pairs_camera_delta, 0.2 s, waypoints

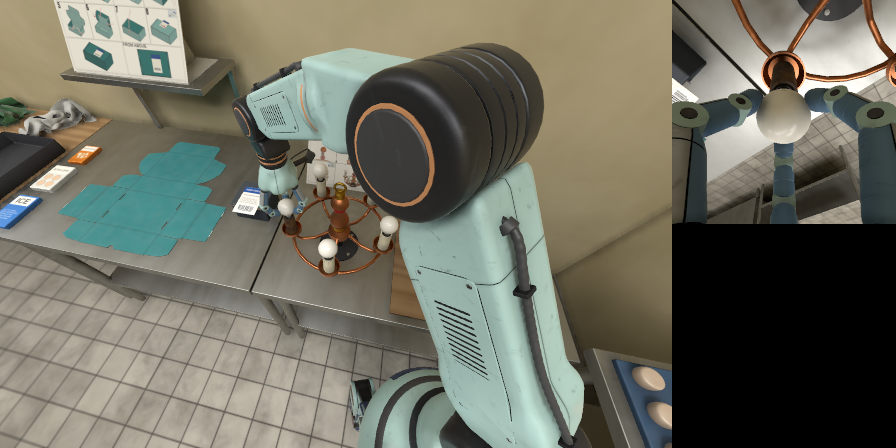R -129 -45 634, 1 59 81, 16 80 -58, 38, tips 0 -27 147, 24 13 146, -23 13 146. Base. Head -4 54. Camera 1547, 0 -59 -81

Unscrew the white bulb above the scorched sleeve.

position x=+1 y=-2 z=-3 rotation rx=-0.5 ry=-9.3 rz=-12.9 grip=-15 thumb thumb_x=+0 thumb_y=+5 thumb_z=-2 index index_x=-5 index_y=-3 index_z=-2 middle middle_x=+5 middle_y=-3 middle_z=-1 | base forward=+0 left=+0 turn_left=+0.0
